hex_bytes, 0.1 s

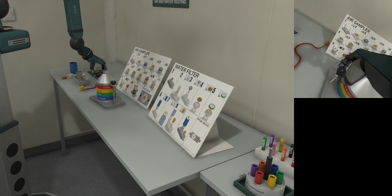R -286 419 1483, -8 98 18, 92 0 39, 23, tips 9 28 123, 24 64 125, 7 68 126. Base. Camera 1412, 0 36 93, 100 0 0

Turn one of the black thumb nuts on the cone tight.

800800800800800800AFB7F67E97FF801822801803822800800800800
